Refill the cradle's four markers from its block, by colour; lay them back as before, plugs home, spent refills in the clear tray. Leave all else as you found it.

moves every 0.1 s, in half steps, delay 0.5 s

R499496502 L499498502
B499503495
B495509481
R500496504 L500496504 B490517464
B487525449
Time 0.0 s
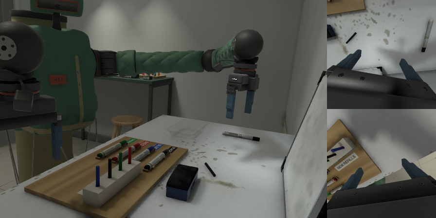C513 R436557360500600500431500428110e311517359 L562546443500600500569500572110e559505569

B485531439
B484533435
B484532436
B485527444
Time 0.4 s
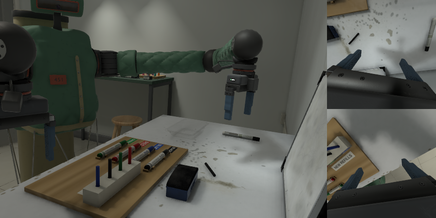C513 R433557359500600500429500429110e307517362 L560546440500600501571500570110e560505567

B488521456
B493512475
hold
hold
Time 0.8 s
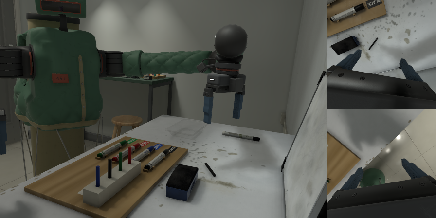C513 R405556365500600500418500442110e282517387 L544545423500600500582500558110e565505548

hold
hold
hold
hold
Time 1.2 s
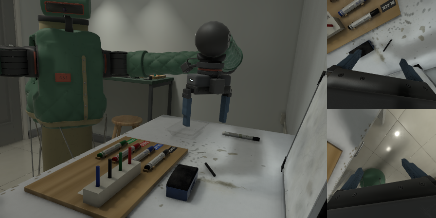C513 R384557372500600500412500453110e265517410 L530545412500600500589500547110e566505532

hold
hold
hold
hold
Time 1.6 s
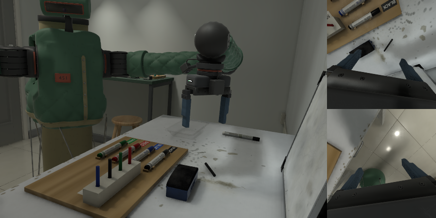C513 R384557371500600500412500453110e264517410 L529546411500600500589500546110e566505532

E501500
E516501
E545503
E579505
E606507
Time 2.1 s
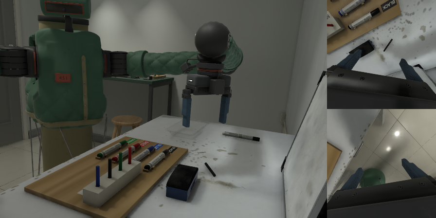C513 R384557372500600500412500453110e265517410 L530546411500600500589500547110e566505532

E617508
E608508
E581506
hold
hold
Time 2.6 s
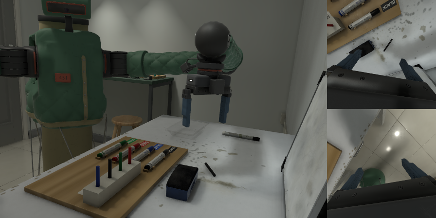C513 R384557372500600500412500453110e265517410 L530546411500600500589500547110e566505532

hold
hold
hold
hold
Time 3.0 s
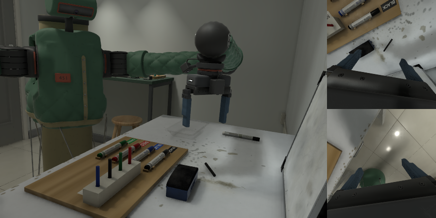C513 R384557372500600500412500453110e265517410 L530546411500600500589500547110e566505532

hold
R500496503500500500460 L496492504500518500460
R500496503500500500460 L488488505500542500460
R500496503500500500460 L480482504500568500460
R501496501500500500460 L474478504500590500460e493500483
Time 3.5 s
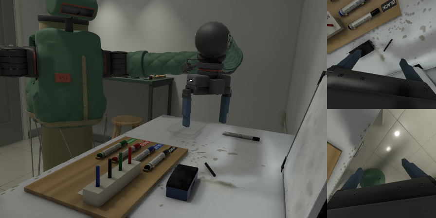C513 R384557372500600500412500453110e265517410 L530546411500600500589500547110e566505532

R501498501500500500460 L470476505500602500466e491494481
R501496501500500500460 L470478505500604500500e493502483
R503492503500500500464 L470480505499606501500e491506478
R507482505 L471482507499608501500e493502483
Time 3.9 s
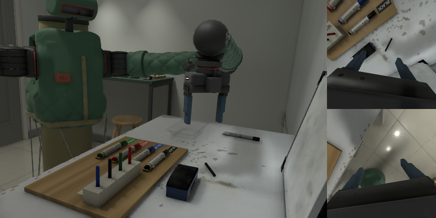C513 R384557372500600500412500453104e265517410 L528545412500600500594500534085e566505532

R517456507499504501500 L471484507500608500500
R528426507499508501500 L471486507500608500500
R542398511500510500500 L473492505500604500500e491510478
R552382513500510500500 L473496505500606500500e491510478
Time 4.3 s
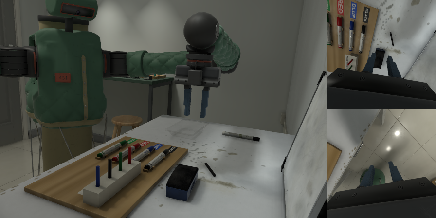C513 R384557371500600501412500453030e265517410 L522540412500600500590500456032e565504530

R559376515499512499500 L473500505500606500500e491512478
R561380515500514500500 L470506505500606500500e491516478
R570388518500516500500 L470514505500606500500e494516484
R581394519500518500500e595442472 L470524505500606500500e493522483
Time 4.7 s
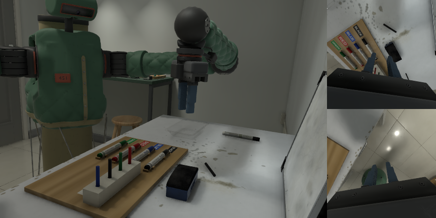C513 R388546372500600500410500457026e268515408 L516537413500600500533500406032e565504528

R595426523500520500500e593422481 L471534507500606500500e497530484
R606462526499524501500e591412488 L471544507499608501500e494534484
R613500528497526500500e597444486 L473556505499606501500e494538487
R620522527499528499500e609478481 L470570505500606500500e494544484
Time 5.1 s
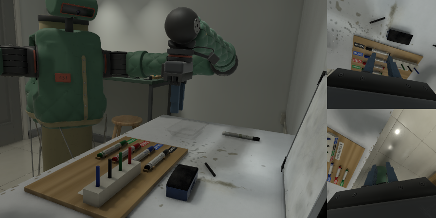C513 R399524375500600500407500464026e281505402 L510538414500600500467500406032e564505526

R613538522501526499500e606502481 L470588502500602500500e494550484
R598540520500522500500e593508484 L473596503500592500500
R563530517499514499500 L480580504500562500500
R531514510499508499500 L490550504497528500500
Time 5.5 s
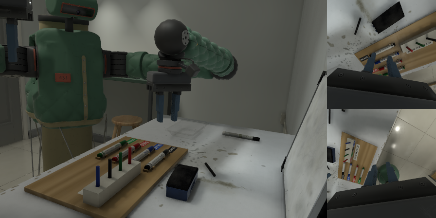C513 R421509379499600500402499481026e299488399 L503547414500600500406500465032e563509524

R507502505 L494526502499510499500
L497506503500502500500
hold
L500498500
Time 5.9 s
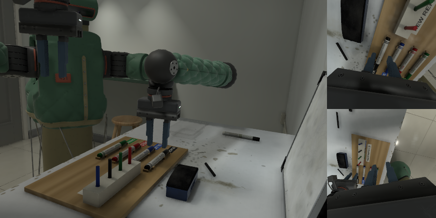C513 R444517384499600500400499498026e319485396 L498566415500600501406500533032e563518523

hold
hold
R500496503
hold
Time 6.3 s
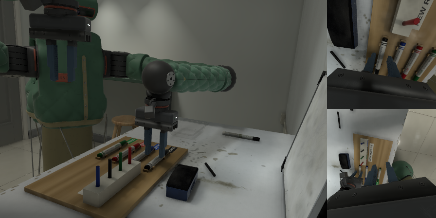C513 R446518384500600500400500500026e322485395 L497571415500600500408500540032e563522523

hold
hold
R497496503 L497496503
R497494503 L497494503
R497494503
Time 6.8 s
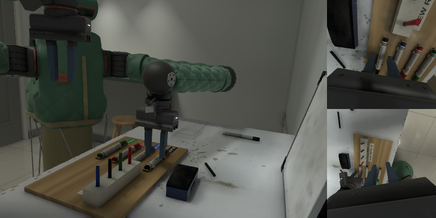C513 R446518384500600500400500500026e322485395 L497571415500600500408500540032e563522523

hold
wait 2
L500510500500500500493
L499522499500502500500
L499528499
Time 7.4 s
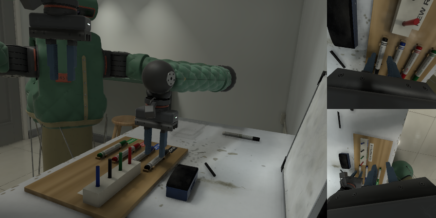C513 R446517385500600500400500500026e322485395 L497571415500600500408500540032e563522523

L500524500
L500512503
L499502501
hold
hold
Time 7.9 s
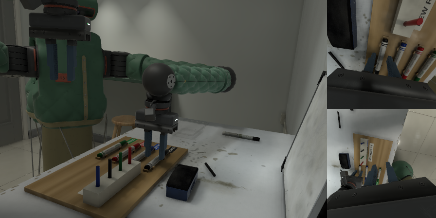C513 R446517385500600500400500500026e322485395 L497573415500600500409500540025e563523523

L499496501500500500475
hold
hold
hold
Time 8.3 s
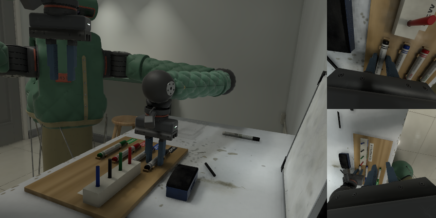C513 R446517385500600500400500500026e322485395 L497577415500600500409500541025e562525523

L500494503
L500478503
L499460501
L494442500496498498500
L486434496489494494500e495474488
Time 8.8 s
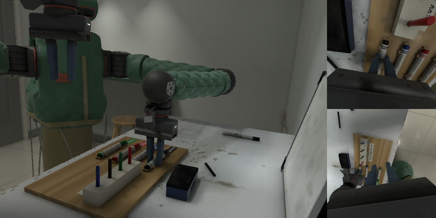C513 R446517385500600500400500500026e322485395 L497577415500600500409500541016e562525523

Re509508498 L460430485466482482500e495466488
L432432475441470472500
R497498503 L411440469424464471500
R498500504501500499500 L401448467416466478500
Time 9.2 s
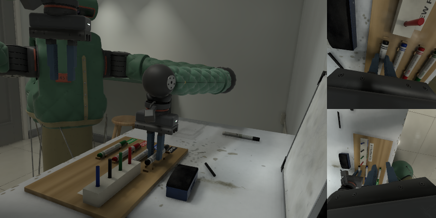C513 R446517385500600500400500500026e322485395 L497572415500600500409500541016e563523523

R505516514508500501500 L393462467412476498500
R508532527517500501500e516520494 L397474468413492516500e488558481
R515550541523500501500e520544490 L404488473416506529500e497582503
R518562551527500500500e522562486 L411494478421514535500
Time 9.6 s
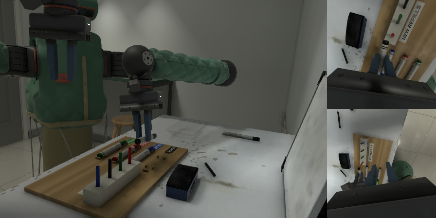C513 R446517385500600500400500500026e322485395 L487558411516594471405523522016e562516521

R515572551527500500500e521564487 L422504481433518533500
R509558537517500501500 L446516487452514524500
R501540523508500501500 L466522495471508512500
R501516513 L487512501486504505500
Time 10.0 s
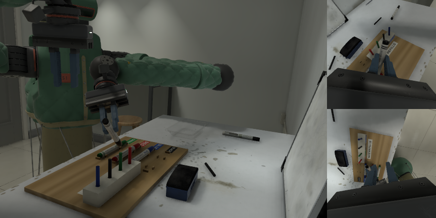C513 R447522388499600508400499500026e323487395 L465551403522561424403525492016e558520514

hold
L503498500
hold
hold
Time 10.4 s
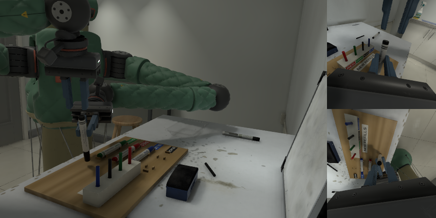C513 R450536397499597523400499500026e325497393 L451553400504527404400501496016e556542516

hold
hold
R500510503500500500496
R500524503
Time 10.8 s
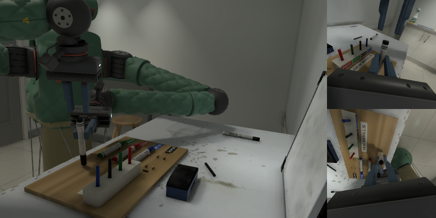C513 R450538398499597524400499500026e325499392 L450554400503523403400500497016e556547517

R500530506
R499522508
R500512506
R500502503
hold
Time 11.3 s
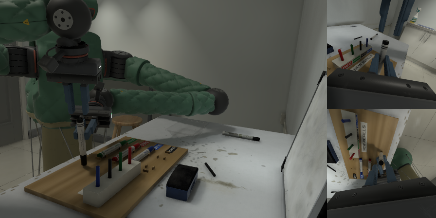C513 R450539398499597524400499500022e325499392 L450554400503524403400500497016e556547517

hold
hold
hold
hold
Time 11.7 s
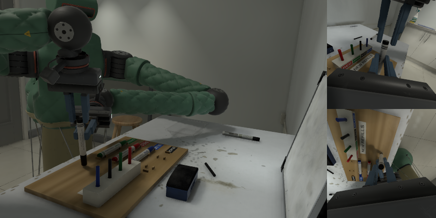C513 R450544398499597524400499500022e325502392 L450555400503524403400500497016e556547517

hold
R501498504500500500478
hold
R500496503
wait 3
R500490500
R500480497
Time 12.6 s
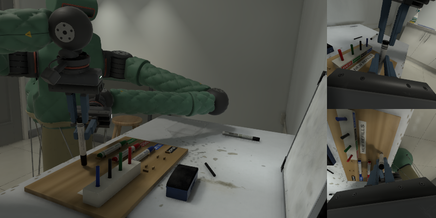C513 R450544399499597524400499500015e325502392 L450554400503524403400500497016e556547517

R500466494
R499460493
R499454487497502500500e513478502 L505488509504498504500
R503448479492504499500 L517474522512492511500
R506464468482512500500 L540470545524484521500
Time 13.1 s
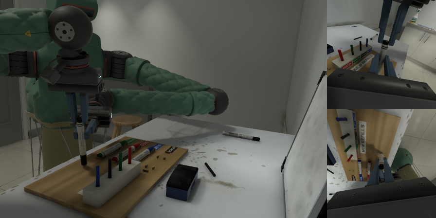C513 R450544399499597524400499500014e325502392 L450554400503523403400500497016e556547517

R509494452472520501500 L562476570540472534500
R510536451469520501500 L580486590553464544500
R508578464474516501500 L586494603559460549500
R504610480484510500500e512544492 L588502609561456550500
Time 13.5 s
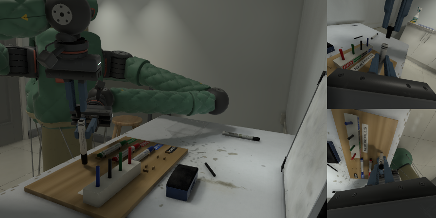C513 R450535396499597523400499501014e325498393 L451553401503526403400498496016e556546517

R502622493e506556492 L585502611559452549500
R499618499e509560492 L584502616557444546500
R497608503e510558494 L582504617553438539500
R497580503 L578504618552430531500
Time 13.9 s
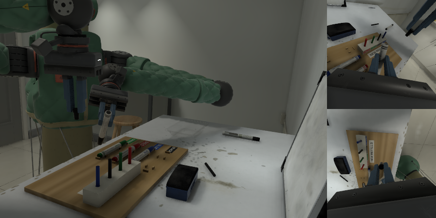C513 R452537386500600504401500513014e326494393 L465549416511555418407477472016e562539525

R497550503 L576506619551424527500e517484565
R499524501 L575506623552416523500e518484572
R499506501 L572506623551414521500e515492580
L565508619546420531500e516500611
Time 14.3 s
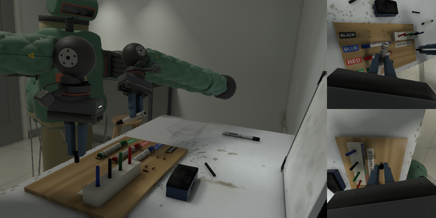C513 R453563384500600500401500517014e326503392 L483550439511587452436469430016e569534542

L558514604532432549500e511508648
L549516588519446566500e502508674
L538514567502462581500e490504685
L526510544485478583500e480498665
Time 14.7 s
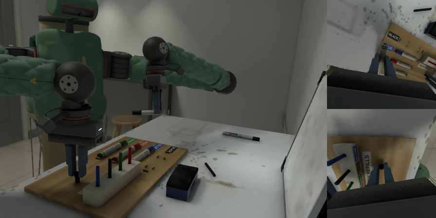C513 R453573385500600500401500516014e326510391 L499552465508599492489493401016e574530558

L521506527474486582500e475492637
L516504515472492571500e479490599
L511502506476496554500
L505500503484498533500
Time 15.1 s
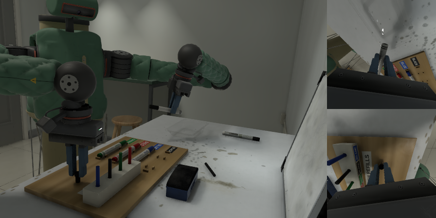C513 R453573385500600500401500516014e326510391 L510555483476597509528516405016e576529589

hold
L497498503497500503500
L496496501
hold
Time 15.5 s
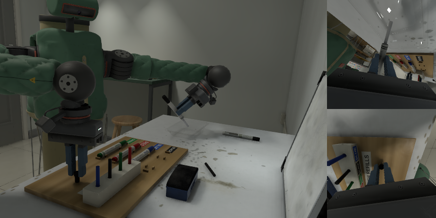C513 R452573385500600500401500517014e326510391 L515557490424564490528519406016e571527619

hold
hold
R496498498 L496498501
hold
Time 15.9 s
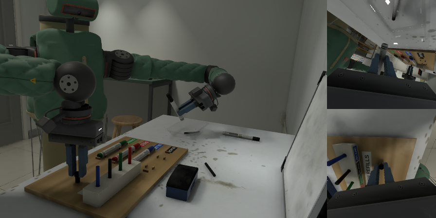C513 R453573385500600500401500516014e326510391 L516557491418555487526516405016e570526624

hold
L497496500
hold
R499498501500500500512 L497496500501500499500
L494496500508500485500
L492496497515500468500
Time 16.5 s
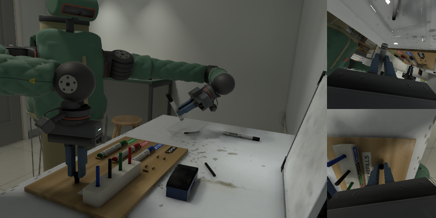C513 R452573384500600500401500516014e326510391 L515557491418555487526516405016e570526624

L486492491523504448500
L484490485530506431500
L476488473526512421500
L470484457516522416500e521512316
L459480435501538419500e509504297
L446476412483554427500e495500296
